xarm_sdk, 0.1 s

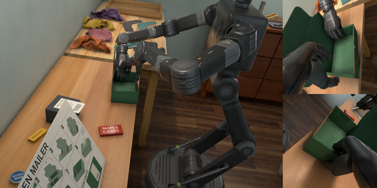R 494 -94 825, -2 7 -100, -19 98 7, 5, tips 16 38 123, 21 58 124, 4 58 124, -12 58 122, -28 61 109. L 430 101 946, 0 0 -100, -63 78 0, 55, tips 15 -12 124, 21 -81 125, 4 -82 126, -13 -82 121, -27 -84 109. Base. Camera 359 1249 1580, 1 -85 -53, -99 -9 13
right.set_servo_cartesian([494.2, -93.6, 825.4, 175.9, -0.2, -169.0])
right.set_gripper_position(46)
right.move_thumb(15.7, 38.0, 123.4)
right.move_index(20.8, 58.2, 124.4)
right.move_middle(4.1, 58.2, 123.9)
right.move_ring(-12.2, 58.2, 121.7)
right.move_little(-27.7, 60.9, 109.4)
left.set_servo_cartesian([429.7, 101.5, 946.2, 179.8, 0.0, -140.9])
left.set_gripper_position(483)
left.move_thumb(15.0, -12.2, 124.1)
left.move_index(20.9, -81.3, 125.2)
left.move_middle(4.0, -82.0, 125.7)
left.move_ring(-12.6, -82.1, 121.2)
left.move_little(-27.2, -83.9, 108.9)
base.move(0.0, 0.0, 0.0)

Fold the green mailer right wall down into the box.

right.set_servo_cartesian([494.3, -93.0, 825.3, 176.0, -0.1, -169.0])
right.set_gripper_position(3)
right.move_thumb(17.7, 50.0, 119.4)
right.move_index(20.8, 53.2, 123.4)
right.move_middle(4.2, 55.8, 123.0)
right.move_ring(-12.1, 56.8, 121.3)
right.move_little(-27.7, 59.9, 109.2)
left.set_servo_cartesian([429.4, 101.8, 945.9, 179.8, 0.0, -140.9])
left.set_gripper_position(480)
left.move_thumb(15.1, -12.3, 124.1)
left.move_index(20.8, -81.0, 125.0)
left.move_middle(4.1, -81.8, 125.7)
left.move_little(-27.3, -84.0, 108.9)
base.move(0.0, 0.1, 0.0)
